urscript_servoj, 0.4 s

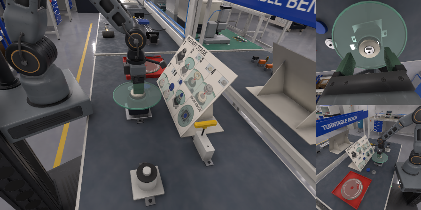R joints 31 11 129 0 40 -7, 352 -174 141, 1 0 -100, -40 -91 0, 76. Torso joints 557. Base. Camera 51 -678 511, 50 60 -63, 80 -60 6
servoj([0.5365, 0.1865, 2.2524, 0.0009, 0.6971, -0.1216])
rq_move(49)
set_torso([0.557])
set_base([0.000, 0.000, 0.0000])

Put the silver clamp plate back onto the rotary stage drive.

servoj([0.3199, 0.1186, 2.2373, -0.0005, 0.7811, 0.0949])
rq_move(70)
